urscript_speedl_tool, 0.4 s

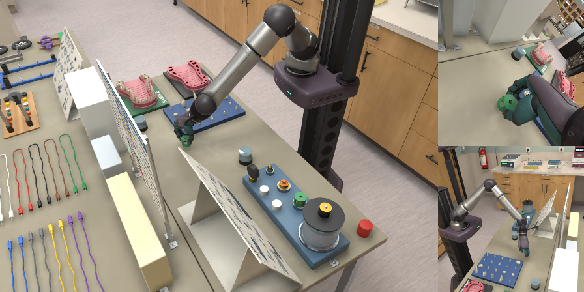R -172 875 1005, 0 100 0, -78 0 63, 26, tips 15 25 124, 24 65 125, 6 66 125, -10 40 58, -21 40 53. Base. Camera 923, -3 67 74, 100 5 0

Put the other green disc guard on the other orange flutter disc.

speedl(in_tool([-0.018, -0.040, -0.064, -0.01, 0.00, -0.18]), a=5)
rq_move(225)
set_thumb([0.000, 0.000, 0.000])
set_index([0.000, 0.000, 0.000])
set_middle([0.000, 0.000, 0.000])
set_ring([0.000, 0.002, -0.002])
set_little([-0.001, 0.002, -0.003])
set_base([0.000, 0.000, 0.000])
